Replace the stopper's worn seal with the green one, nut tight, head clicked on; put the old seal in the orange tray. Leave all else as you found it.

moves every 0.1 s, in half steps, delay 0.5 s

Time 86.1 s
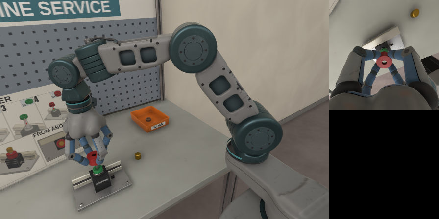C528 R442598359500600500575500434034t500475656i526500657m500528657r473500657e513520356

R500504500
R500508502
R500510502e499508504
R500510502e499508504
R500510500e498506502
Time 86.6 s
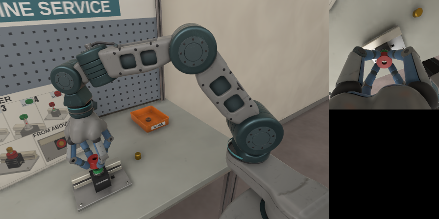C528 R443599360500600500575500434034t500475656i526500657m500528657r473500657e513520357

R500512500
R500512500
R500510500
R500510498
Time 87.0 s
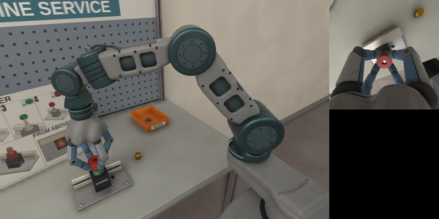C528 R443601360500600500575500433034t500475656i526500657m500528657r473500657e513521357

R500510498
R500510500t500528484m500455466
R500510500
R502512500
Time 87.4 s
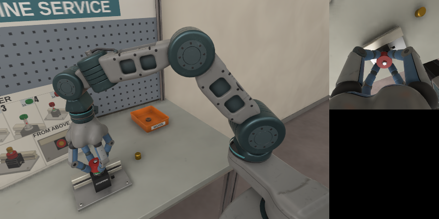C528 R443604360500600500575500433034t500475656i526500657m500528657r473500657e513522357

R500512500
hold
R500500500
hold
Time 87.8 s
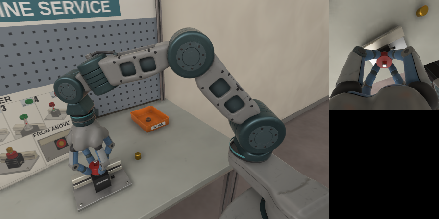C528 R442606360500600500575500433034t500475656i526500657m500527657r473500657e512522357

hold
hold
hold
hold
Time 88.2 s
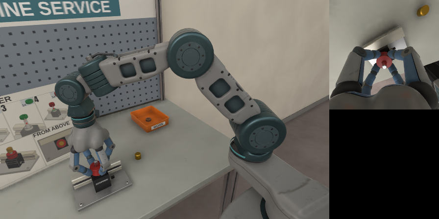C528 R443607360500600500575500433034t500474656i526500657m500527657r473500657e512523357

R498500498500514500500
R498502498500532500500
R498502498500564500500
R498502498500592500500
R498502498500606500500
R498502498500608500500
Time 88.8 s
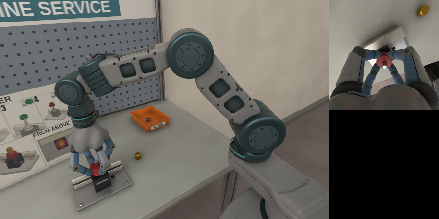C528 R443607360500600500572500431034t500474656i526500657m500527657r473500657e512523357

R498502498502608500500
R498502498502608500500
R496502497500608500500
R496502497500608500500
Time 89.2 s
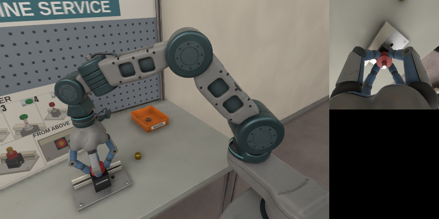C528 R443607360500600500521500402034t500474656i526500657m500527657r473500657e512522357

R496502497500608500500e498502500
R496502497500608500500
R496502499500608500500
R496502499500610500500
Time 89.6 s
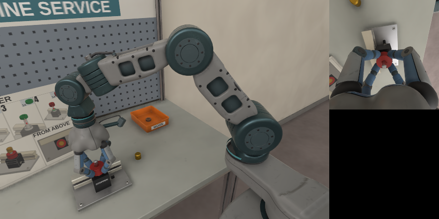C528 R443607360500600500445500416034t500474656i526500657m500527657r473500657e511520356

R496502499500610500500
R496502499500608500500
R496502499500608500500
R496502499500608500500
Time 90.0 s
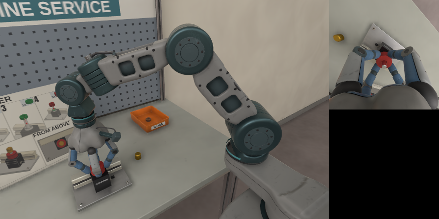C528 R443607360500600500402500480034t500474656i526500657m500527657r473500657e511520356

R498502500500610500500
R498502500500610500500
R498502500498608500500e498502502
R498502500498608500500
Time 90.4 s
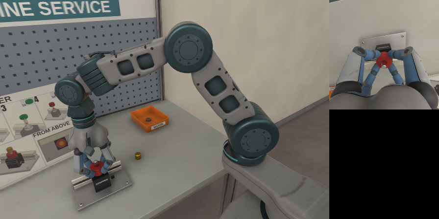C528 R443607359500600500417500556034t500474656i526500657m500527657r473500657e511519355

R498502500500608500500
R498502500500608500500
R498502500500608500500
R498502500500608500500
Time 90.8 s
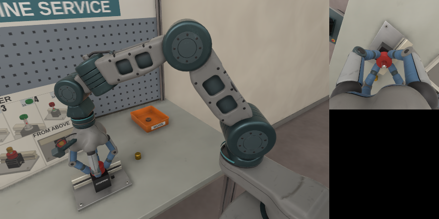C528 R443607359500600500482500598034t500474656i526500657m500527657r473500657e510518354

R500502500500608500500
R500502500500602502500t500528485m500455466
R500502498500564502500
R498502498500524500500
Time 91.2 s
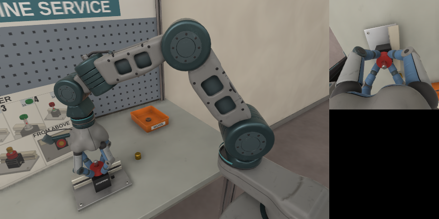C528 R443607360500600500557500582034t500474656i526500657m500527657r473500657e510517353

hold
hold
R500500498500496502500t500522490i463500478m500464477r537500478
R500498498500490502500t500508497i486500494m500486494r514500494
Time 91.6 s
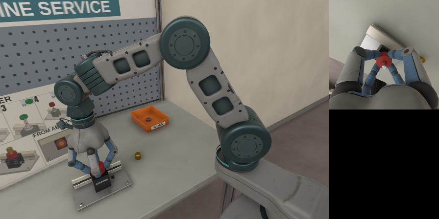C528 R443607360500600500596500529034t500474656i526500657m500527657r473500657e509516352

R498498498498476500500t500499500i501500500m500501500r499500500
R498498500498458500500t500497500i503500500m500503500r497500500
R500500500500428500500t500495500i504500500m500504500r495500500e505506511
R500500500500404502500t500490500i510500500m500508500r491500500
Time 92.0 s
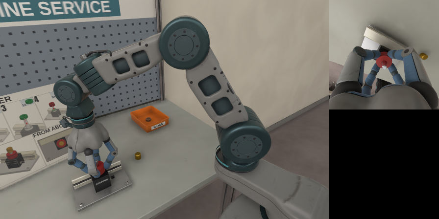C528 R443607360500600500596500527034t500474656i526500657m500527657r473500657e509516352

R502500500500394500500m500509500
R500500500500394500500t500495501i506500500m500505500r495500500
R500500500500392500500
R500500502500392500500m500499500
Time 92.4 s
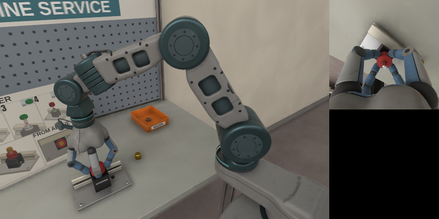C528 R442607359500600500583500556042t500471657i530500658m500532657r470500657e510516353

R500500500500394500500
R500500500500394500500
R500500500500392500500
R500500502500392500500
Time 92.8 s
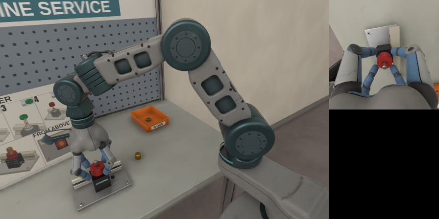C528 R442607359500600500519500598057t500463658i538500658m500539657r463500657e510517354

R500500500500394500500
R500500500500394500500
R502500500500392500500e505510507
R500500500500392500500
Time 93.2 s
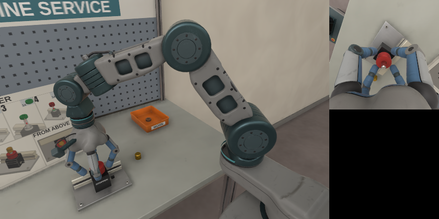C528 R442607359500600500444500583056t500463658i538500658m500538657r463500657e510518355

R500498500500394500500
R500500500500394500500
R500500500500392500500
R500500500500392500500
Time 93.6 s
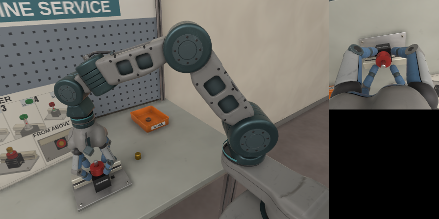C528 R442607359500600500402500518056t500463658i538500658m500538657r463500657e511519356

R500500500500392500500
R500500500500394500500
R502500500500394500500
R502500498500392500500
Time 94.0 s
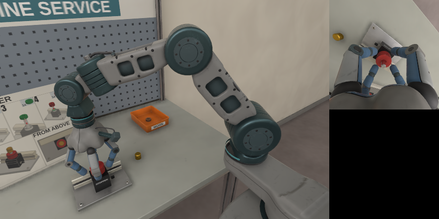C528 R442607360500600500418500443056t500463658i538500658m500538657r463500657e511520356

R500500500500392500500
R500500500500394502500
R500500500500394502500
R500498500500400500500
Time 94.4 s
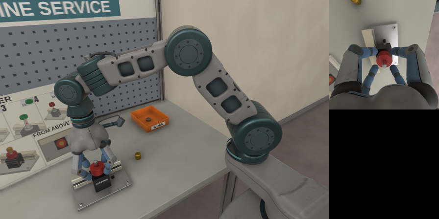C528 R442607360500600500483500401056t500463658i538500658m500538657r463500657e511521357

R500500500502436500500
hold
hold
R500498500500500500500
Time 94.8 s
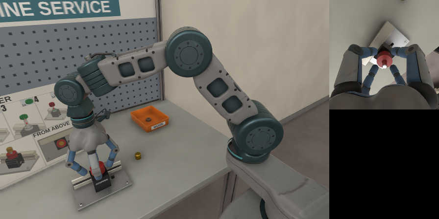C528 R443607359500600500558500419056t500463658i538500658m500538657r463500657e512522357

hold
hold
R500500500500504500500t500507500i493500500m500495500r506500500
R500500500500508500500t500513500i487500500m500489500r512500500
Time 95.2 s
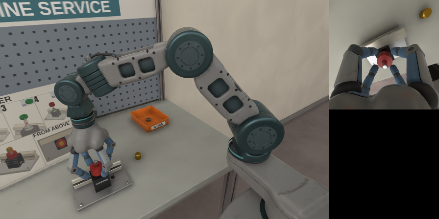C528 R442607359500600500579500438056t500463658i538500658m500538657r463500657e512522357

R500500500500522500500t500512500m500489500r512500500e504506503
R500500500500542500500t500506500i494500500m500490500r505500500
R502500500500570500500t500500499i500500499m500501500r505500500
R500502498500594500500t500514494i480500491m500483492r518500492
R500500500500604500500t500524487i465500481m500468482r532500482
